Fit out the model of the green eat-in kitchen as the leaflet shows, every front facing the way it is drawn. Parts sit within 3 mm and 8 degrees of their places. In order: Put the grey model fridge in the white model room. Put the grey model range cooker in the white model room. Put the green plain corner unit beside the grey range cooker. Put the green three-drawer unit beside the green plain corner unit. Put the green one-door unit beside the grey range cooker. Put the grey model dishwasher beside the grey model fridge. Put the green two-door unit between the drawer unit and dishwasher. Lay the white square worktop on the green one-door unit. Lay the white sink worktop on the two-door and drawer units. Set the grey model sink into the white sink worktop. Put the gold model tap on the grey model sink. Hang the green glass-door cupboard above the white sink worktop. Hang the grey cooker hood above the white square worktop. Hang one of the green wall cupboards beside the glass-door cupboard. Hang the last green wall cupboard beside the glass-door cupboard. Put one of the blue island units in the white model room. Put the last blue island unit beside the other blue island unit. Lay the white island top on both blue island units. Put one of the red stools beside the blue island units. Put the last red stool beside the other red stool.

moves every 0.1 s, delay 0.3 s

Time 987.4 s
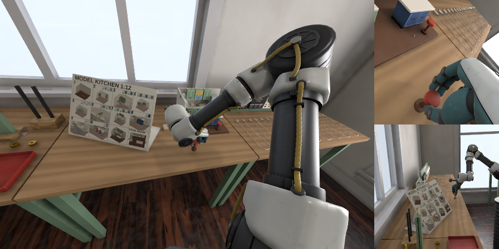C537 R526601353509599506582490556022t515529624i524566625m506566626r490540560l479540554e560504315 E455530

R507497512500502500500r499501499l500501499
R515495526500503500500
R524492541500506501500
R528489547501507501500r500502499l500501499
R530487550501509500500
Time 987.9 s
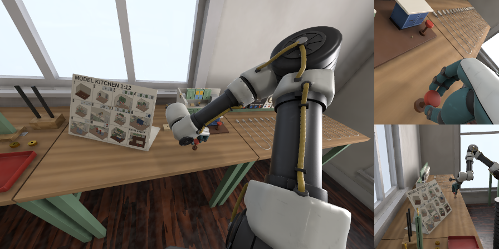C537 R527600354509599506582489556022t515529624i524566625m506565626r490541557l479540552e563505316 E455530

R530486551501509500500
R531487552501510500500
R530490552502511500500
R527499548502511500500
R521507542502510500500
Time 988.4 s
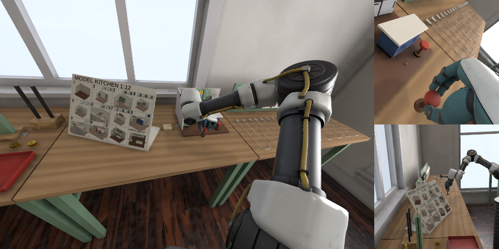C537 R540596376508600504589491545022t515529624i524566625m506565626r490543556l478541551e573516318 E455530

R513516529501507500500
R506518516501505500500
R501513506
hold
hold
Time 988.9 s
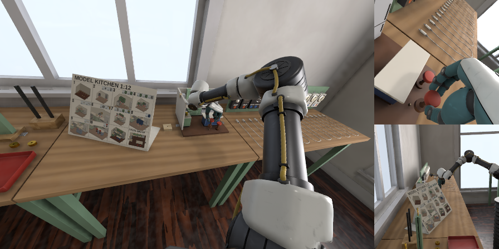C537 R552598398508600503595491529022t515529624i524566625m506565626r490543556l478541551e561517323 E455530

R500498498501500500500
hold
hold
R500500498t500512497
R500501498
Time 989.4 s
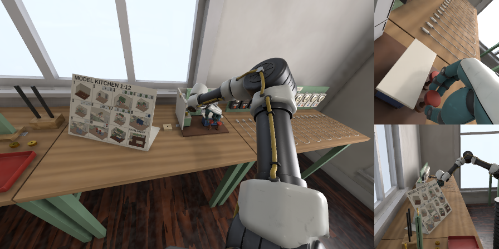C537 R552602400508600504596491527022t515529624i524566625m506565626r490543556l478541551e558518325 E455530

R500503498
R500504498
R500505498
R500505498
R500505498
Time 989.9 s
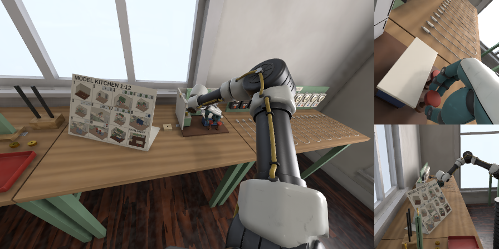C537 R552603400508600504596491527022t515528624i524566625m506565626r490543556l478541551e558519325 E455530

R500504498
R500502498
hold
hold
Rt500506499i500497499m500496499
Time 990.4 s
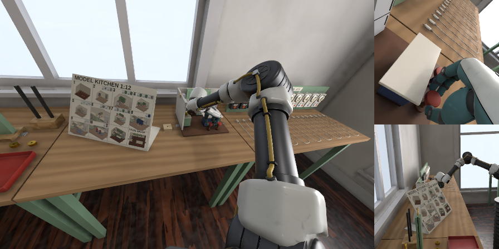C537 R552607400508600504596491527022t515528624i524566625m506565626r490543556l478541551e557520326 E455530

Rt500499500i500499500m500499500
Rt500498500i500502500m500502500
Rt500496500i500505500m500504500
Rt500493500i500508500m500508500r500499502l500499501
Ri500505500r500497503l501497503
Rt500497500m500503500r500498506l501498505
Rr500499504
R501493498
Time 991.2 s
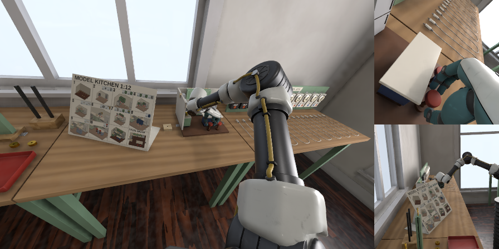C537 R552607400508600504596491527032t515523625i524572625m506570626r490543556l478541551e557520326 E455530

R500484498r500500502l500500502
R500473495
R500463489r500500502l500500502
R500458479r500500502l501500502
R498456470r500500502
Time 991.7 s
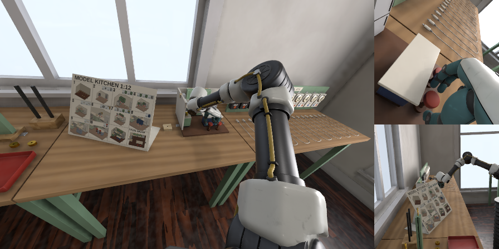C537 R552605400508600504596491527038t515520625i524574625m506573626r490540562l479539556e558520325 E455530

R496457463r500500502
R496460461
R496465463
R497470469
R498478479
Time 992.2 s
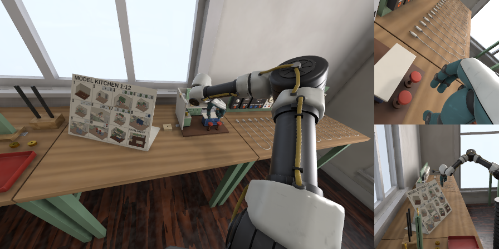C537 R551586390508600505596491527038t515520625i524574625m506573626r490540565l479539559e571515318 E455530

R499488489
hold
hold
hold
hold
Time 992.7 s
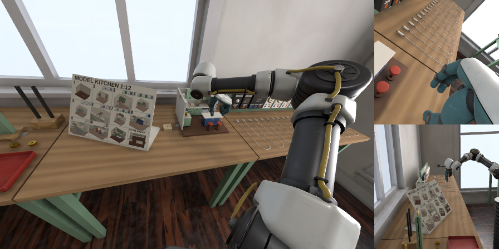C537 R550574378508600505596491527038t515520625i524574625m506573626r490540566l479539559e580514313 E455530

hold
hold
hold
hold
hold
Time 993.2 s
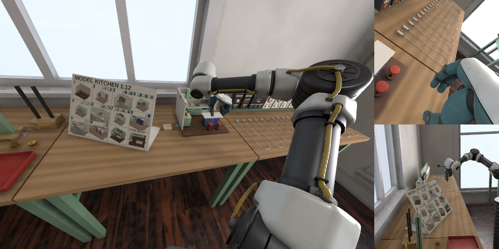C537 R550574378508600504596491527038t515520625i524574625m506573626r490540566l479539559e580514312 E455530

hold
hold
hold
hold
hold
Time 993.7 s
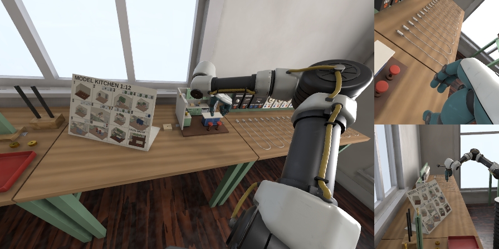C537 R550574378508600504596491527038t515520625i524574625m506573626r490540566l479539559e580514312 E455530

done
